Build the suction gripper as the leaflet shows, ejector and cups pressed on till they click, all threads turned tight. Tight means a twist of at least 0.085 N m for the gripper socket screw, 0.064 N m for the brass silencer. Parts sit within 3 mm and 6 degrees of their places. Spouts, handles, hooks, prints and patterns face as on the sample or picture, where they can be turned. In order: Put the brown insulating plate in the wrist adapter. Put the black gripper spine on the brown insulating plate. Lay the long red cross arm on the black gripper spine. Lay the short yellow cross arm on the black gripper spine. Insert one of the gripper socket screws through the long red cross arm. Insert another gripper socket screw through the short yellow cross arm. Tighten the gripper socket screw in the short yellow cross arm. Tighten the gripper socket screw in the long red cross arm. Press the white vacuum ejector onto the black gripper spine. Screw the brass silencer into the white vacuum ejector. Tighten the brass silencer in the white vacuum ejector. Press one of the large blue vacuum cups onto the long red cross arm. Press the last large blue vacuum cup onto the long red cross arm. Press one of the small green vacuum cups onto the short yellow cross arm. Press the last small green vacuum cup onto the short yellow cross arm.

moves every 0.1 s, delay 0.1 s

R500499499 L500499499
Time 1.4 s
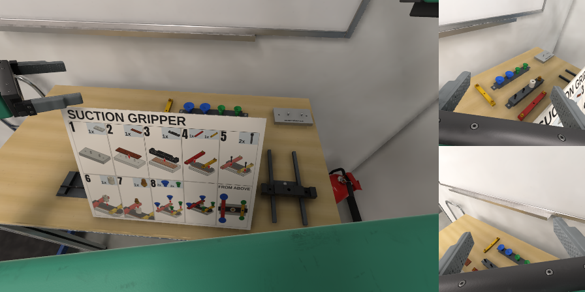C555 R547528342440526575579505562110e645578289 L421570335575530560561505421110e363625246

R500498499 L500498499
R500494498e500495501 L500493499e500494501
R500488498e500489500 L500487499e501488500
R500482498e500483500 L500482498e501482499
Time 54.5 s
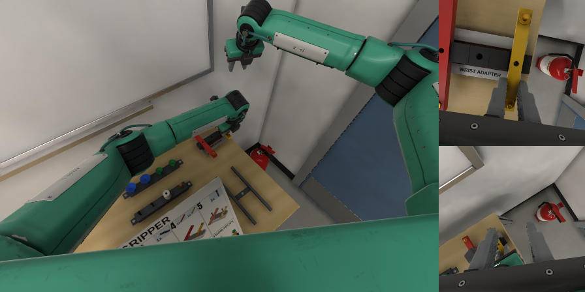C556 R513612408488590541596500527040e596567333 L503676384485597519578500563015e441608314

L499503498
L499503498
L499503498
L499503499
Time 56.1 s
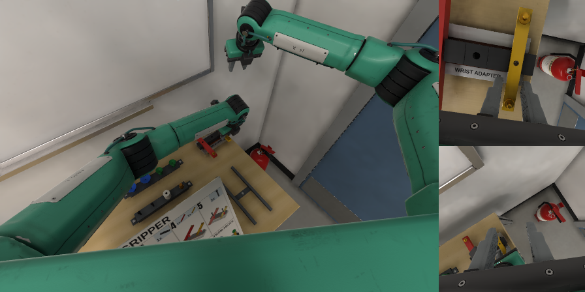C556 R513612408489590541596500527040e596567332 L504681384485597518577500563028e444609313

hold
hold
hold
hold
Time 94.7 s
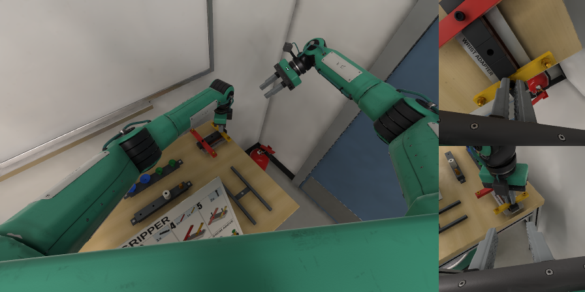C556 R540635402426564481475500597040e606590323 L499678390500600500530500595008e445605315

L499500498501561501500
L499500499500561501500
L499500499500560500500
L499500499501559500500
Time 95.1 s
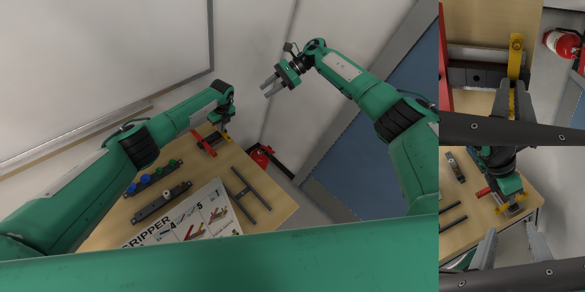C556 R540635403426564481475500597040e606590323 L499678390500600500596500526008e445603316

L500500499501560500500
L500500499500560500500
L500500499500560500500
L501500498501560500500
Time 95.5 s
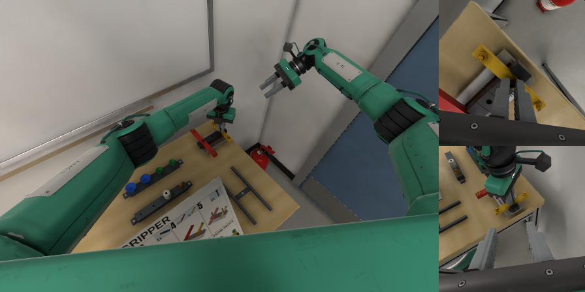C556 R540635403426564481475500597040e606590323 L499678390500600500582500443008e444601317

L501500498501560500500
L501500498500559500500e507498500
L501500498500560500500
L501500497500560500500
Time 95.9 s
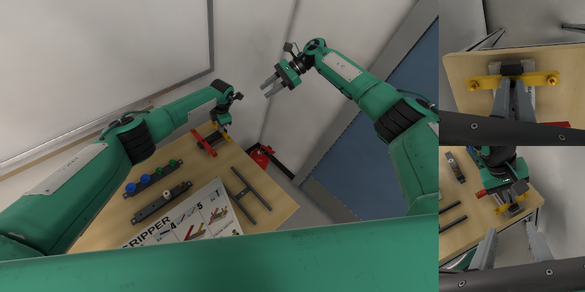C556 R540635402426564481475500597040e606590323 L499678390500600500519500402008e444600318

L501500497500560500500
L501500497500560500500
L500500497500560500500
L500500497500560500500
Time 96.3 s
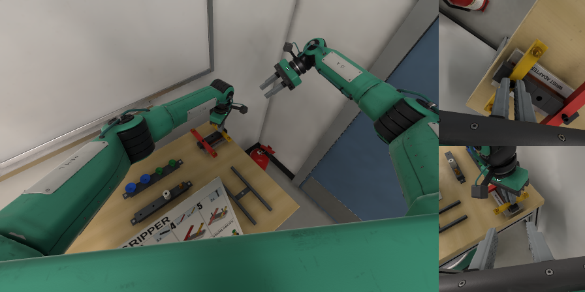C556 R540635402426564481475500597040e606590323 L499678390500600501437500423008e443598318

L499499497500560501500
L499499497500560501500
L499499497500557501500
L499499497500540500500
